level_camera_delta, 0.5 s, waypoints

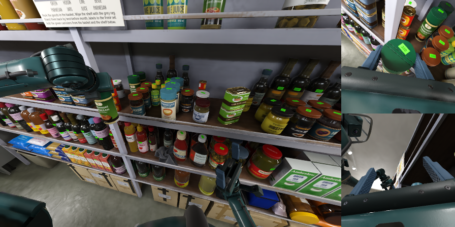R 183 325 213, -28 -96 7, 67 -14 73, 105. L -262 177 397, -27 58 77, 94 -1 34, 66. Base. Head 10 35. Camera 1439, 0 57 82, 100 0 0

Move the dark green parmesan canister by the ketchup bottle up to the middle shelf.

R500500500 L509487571501486500491 B500500500
